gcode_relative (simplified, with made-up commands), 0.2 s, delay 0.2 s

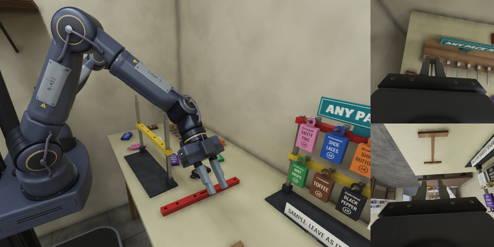R 453 -520 229, 5 -70 -71, 100 6 1, 29. L 700 324 148, 53 5 -85, 8 -100 -2, 13. Base. Camera 201 -821 559, 45 81 -38, 87 -49 -2

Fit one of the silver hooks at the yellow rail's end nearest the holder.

T2 G91 G1 X-17.7 Y-28.9 Z32.8 A0.4 B1.6 C1.8 S0.2
